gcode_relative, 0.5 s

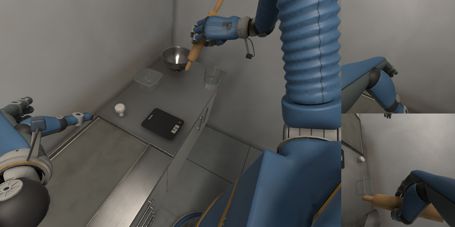R 548 -737 389, 62 -43 -65, 75 57 34, 48, tips 27 36 198, 36 109 200, 7 110 200, -22 104 193. L 700 15 444, 37 -79 -49, -92 -37 -11, 154, tips 26 17 196, 37 -167 199, 7 -168 200, -22 -169 194. Camera 246 127 828, 31 -57 -76, -86 -51 3

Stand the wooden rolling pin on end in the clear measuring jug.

T1 G91 G1 X-53.8 Y-94.1 Z-4.3 A-9.7 B8.6 C-10.5 S32.7
